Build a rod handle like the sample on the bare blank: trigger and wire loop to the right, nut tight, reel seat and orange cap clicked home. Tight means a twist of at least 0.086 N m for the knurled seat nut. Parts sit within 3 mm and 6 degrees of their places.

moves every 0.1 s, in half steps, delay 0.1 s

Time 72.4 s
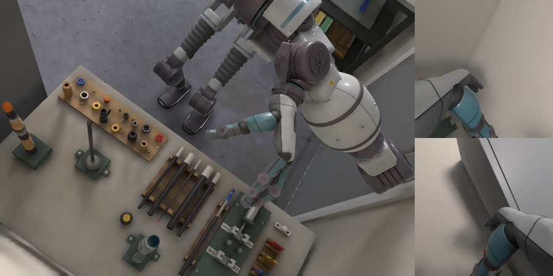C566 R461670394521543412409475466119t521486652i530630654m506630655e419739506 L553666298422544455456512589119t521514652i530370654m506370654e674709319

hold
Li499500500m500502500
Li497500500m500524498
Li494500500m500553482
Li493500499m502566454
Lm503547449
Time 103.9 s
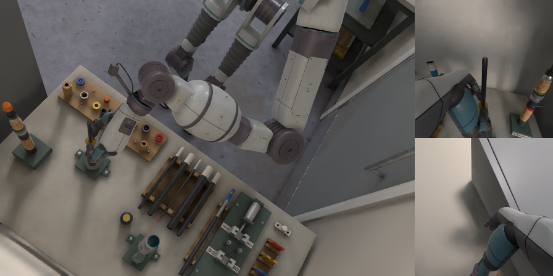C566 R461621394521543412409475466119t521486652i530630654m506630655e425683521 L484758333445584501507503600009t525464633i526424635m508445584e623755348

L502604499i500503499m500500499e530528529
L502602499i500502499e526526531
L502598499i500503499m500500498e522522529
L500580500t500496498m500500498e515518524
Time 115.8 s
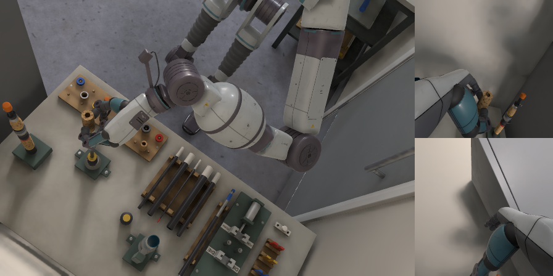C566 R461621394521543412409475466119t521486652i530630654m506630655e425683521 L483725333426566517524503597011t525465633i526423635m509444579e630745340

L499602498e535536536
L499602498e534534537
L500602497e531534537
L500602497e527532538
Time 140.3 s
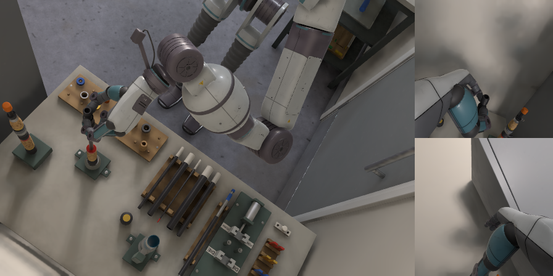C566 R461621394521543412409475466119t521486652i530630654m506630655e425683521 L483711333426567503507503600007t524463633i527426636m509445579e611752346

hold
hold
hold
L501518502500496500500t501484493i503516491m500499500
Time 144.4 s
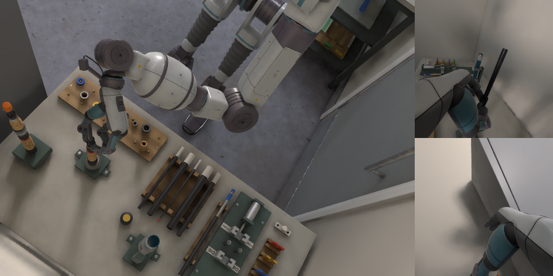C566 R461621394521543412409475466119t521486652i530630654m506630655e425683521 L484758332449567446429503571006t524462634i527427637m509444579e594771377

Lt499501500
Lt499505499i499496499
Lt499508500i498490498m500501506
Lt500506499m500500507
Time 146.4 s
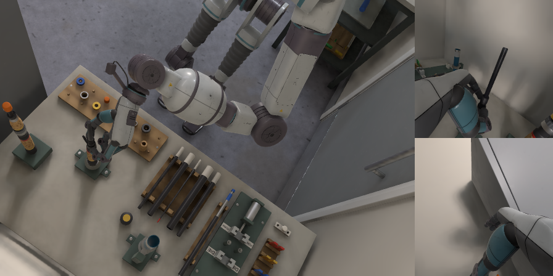C566 R461621394521543412409475466119t521486652i530630654m506630655e425683521 L483758333430568479473503596012t524465633i526419635m509446593e620767364

L502500496500536500500
L500500497501536502500e557468459
L500498497501536502500
L499500496500534500500
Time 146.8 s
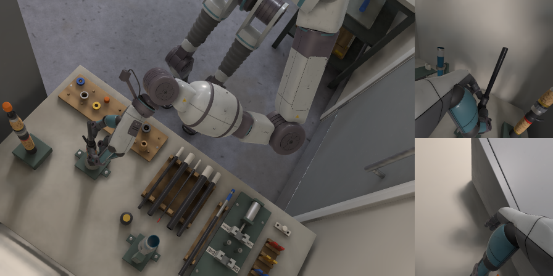C566 R461621394521543412409475466119t521486652i530630654m506630655e425683521 L483758333426568498499503600012t524465633i526419635m509446593e631761356

L499500496500534500500
L499500496501536502500e546454458
L502498496501536502500
L500498494501536502500
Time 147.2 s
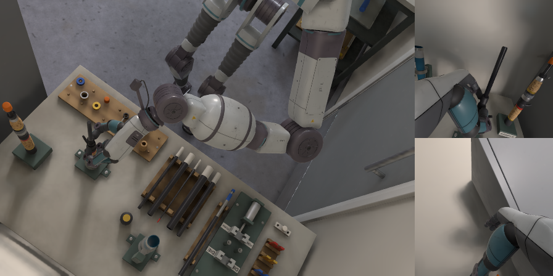C566 R461621394521543412409475466119t521486652i530630654m506630655e425683521 L483758333428568516525503597012t524465633i526419635m509446593e640752348

L499502496500536500500
L499500496500532500500
L500498497503524500500
L500498497503516500500e511468475
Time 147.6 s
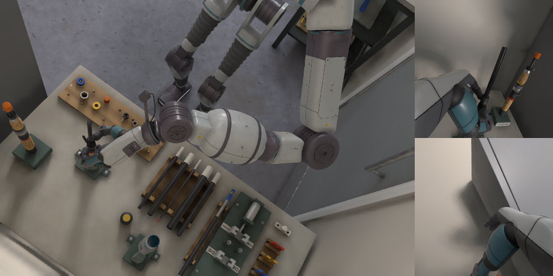C566 R461621394521543412409475466119t521486652i530630654m506630655e425683521 L483758333434567532546503589012t524465633i526419635m509446593e645743341

L499498498500508500500
hold
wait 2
Lt500497500i500503500
Lt500496500i500505500
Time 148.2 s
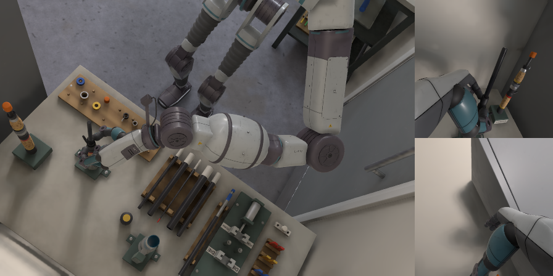C566 R461621394521543412409475466119t521486652i530630654m506630655e425683521 L483758333435567534549503587012t524465633i526419635m509446593e646741339

Lt500496500
Li500505500
Lt500503500i500505500
Li500505500
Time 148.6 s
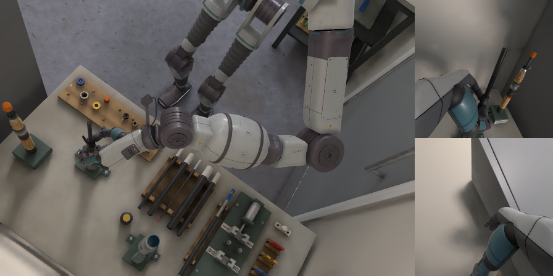C566 R461621394521543412409475466119t521486652i530630654m506630655e425683521 L483758333435567534549503587006t524462634i526425635m509446593e646741339

Lt500499499i500502499
L500502500t501491496i501506496m500500497
Lt501485494i502511493m500501496
Lt502484493i503514492
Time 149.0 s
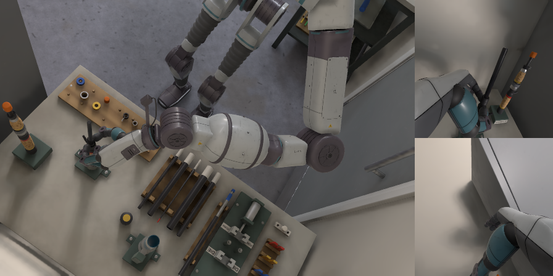C566 R461621394521543412409475466119t521486652i530630654m506630655e425683521 L483758333435567534549503587006t524463633i527426635m509446591e646741339

Lt502483493i503515492m500500496
Lm500500496
Li503516492m500500496
Lm500500496
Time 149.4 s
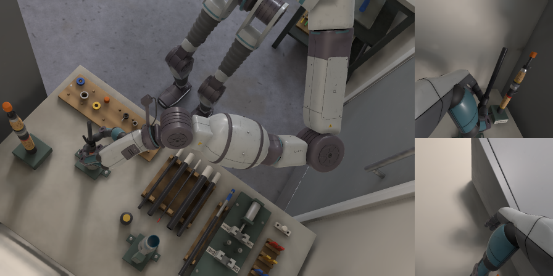C566 R461621394521543412409475466119t521486652i530630654m506630655e425683521 L483758333435567535549503587006t524462633i527426636m509446586e646741339

hold
L500500500500498500500t502482491i502517489m500500496
L500500500500490500500
L498502501500482500500m500499497
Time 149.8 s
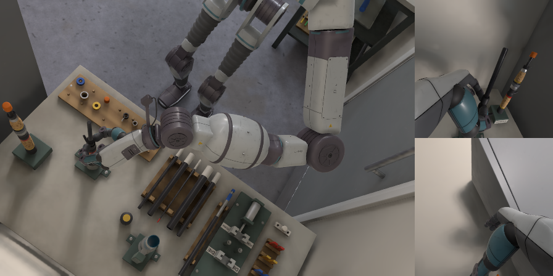C566 R461621394521543412409475466119t521486652i530630654m506630655e425683521 L483758333434568534547502588005t524462634i527427636m509446582e645742340

L500502503500474500500t502483492i503516490
L501502504498472501500t502481491i503517489m500498498
L500502503498476501500
L500502500500484500500
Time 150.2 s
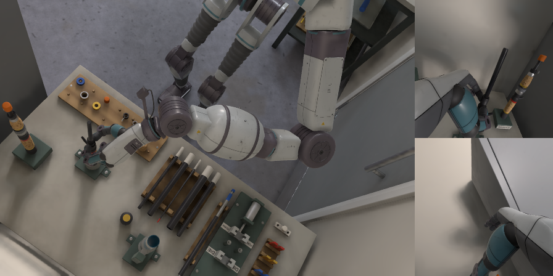C566 R461621394521543412409475466119t521486652i530630654m506630655e425683521 L483758333430567523533503594006t524462634i527426636m509445579e643749345

L500502500500492500500
Lt502483492i503516490
Lt502484493i503515491
Lt502483492i503516491
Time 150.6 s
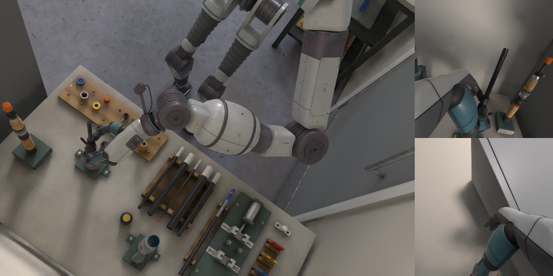C566 R461621394521543412409475466119t521486652i530630654m506630655e425683521 L483758333428567518526503597007t524462634i527426636m509444578e641752348

L500504500t503481491i504517489
L498510501
L498516501t502482491
L496518498e501502502
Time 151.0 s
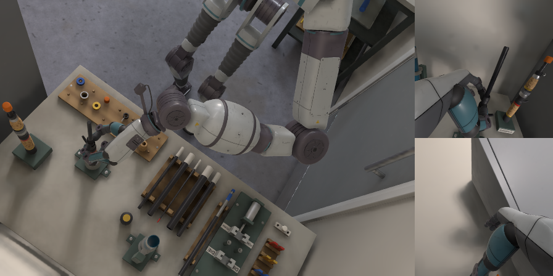C566 R462620394521543412409475466119t521486652i530630654m506630655e425683521 L484759333428567518526502597005t525461633i535428635m509444578e641753348

L494522500e501502502
L494526500
L493528498i495515492
L493528498
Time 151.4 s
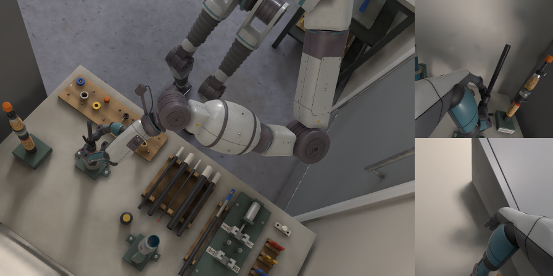C566 R462620395521543412409475466119t521486652i530630654m506630655e425683521 L484760334428567518526502596005t526461631i535427635m509444578e642752348

hold
hold
hold
L496516495
L497508497
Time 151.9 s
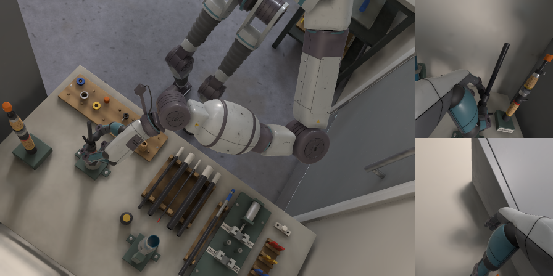C566 R462621395521543412409475466119t521486652i530630654m506630655e425683521 L483760334428567518526503596005t525460631i534427636m509444578e641753348

L497500497
L499494498
L500492497
hold
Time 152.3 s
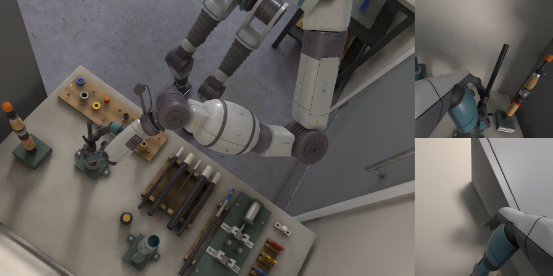C566 R461621394521543412409475466119t521486652i530630654m506630655e425683521 L483759334428567518526502597005t524460632i533427636m509444578e641753348

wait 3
L502494499
hold
hold
L502486499
L502480499
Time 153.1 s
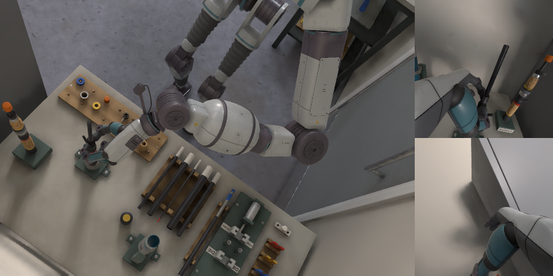C566 R461621394521543412409475466119t521486652i530630654m506630655e425683521 L483759334428567518526502597004t523461633i533428636m509444578e641753348

L502480499t504482491i497515490
hold
hold
hold
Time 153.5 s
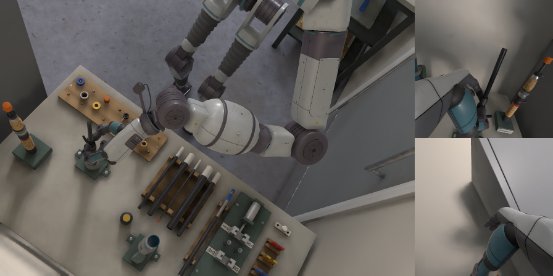C566 R461621394521543412409475466119t521486652i530630654m506630655e425683521 L483758334428567518526502597005t520461633i527428636m509444578e640752348

L504486499
L504480499
hold
hold
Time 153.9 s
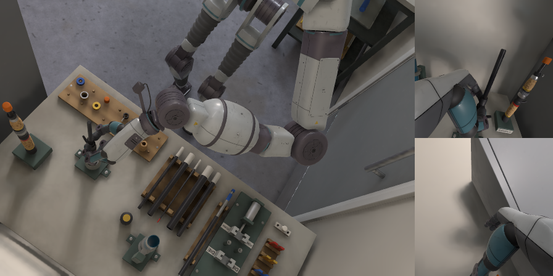C566 R461621394521543412409475466119t521486652i530630654m506630655e425683521 L483757334429568518526502596005t520461633i527428636m509444578e640752347

hold
L504480499
L504474499e501490489
hold
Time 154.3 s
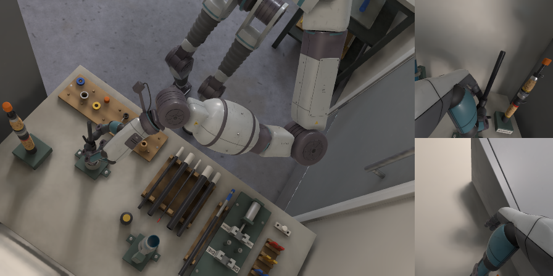C566 R461621394521543412409475466119t521486652i530630654m506630655e425683521 L483755333428567518526502597003t521460633i527428636m509444578e640751346

Lt505481491i504518489
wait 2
Lt506473485i505525483m500500501
L506488500t507470483i507528480
Lt507469482i507529479
hold
Lt507469481m500500499
hold
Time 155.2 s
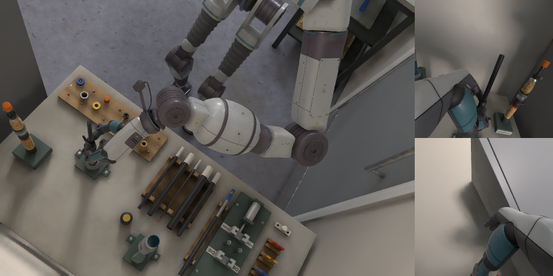C566 R461621394521543412409475466119t521486652i530630654m506630655e425683521 L483755333428567518526502597002t521459634i527429637m509444578e640751346

hold
L506484500
L506480500
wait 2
L506480500
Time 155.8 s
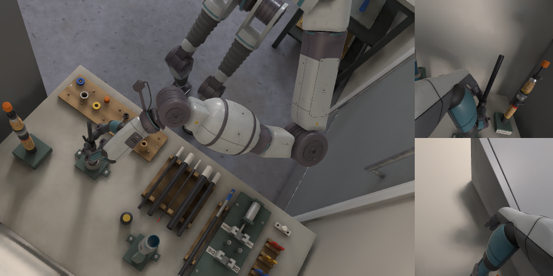C566 R461621394521543412409475466119t521486652i530630654m506630655e425683521 L483755334428567518526501597002t520459634i527429637m509444578e640751346

hold
Lt506476487i505523485
L504504499t502491496i502509496
Lt499500500i500501500
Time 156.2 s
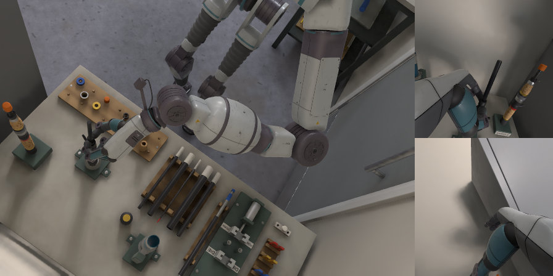C566 R461621394521543412409475466119t521486652i530630654m506630655e425683521 L483752333428567518526502597002t521459634i527429637m509444578e640750346

Lt499501500i499500500
Li500500499
L501502502t500500499i500500499
Lt500502499i500498499
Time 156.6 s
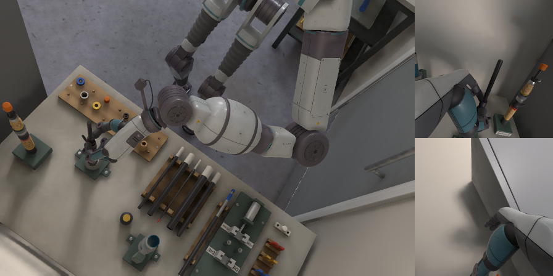C566 R461621394521543412409475466119t521486652i530630654m506630655e425683521 L483752333428567518526503597005t521461634i527427637m509444578e640750346

Lt501506499i499493498m500501504
Lt503508499i499490497m500502508
Lt503504500i499493499m500502509
Lt502500500i500498500m500500509
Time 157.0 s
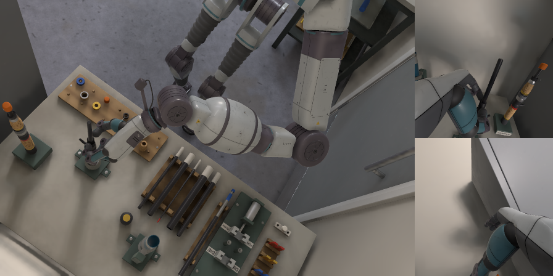C566 R461621394521543412409475466119t521486652i530630654m506630655e425683521 L483753334428567518526503597015t522467633i526419635m509446584e640751346

L499502498500508500500t501497500
L500504497500518500500m500499504
L500504497500526500500
L500504497500532500500e524450464
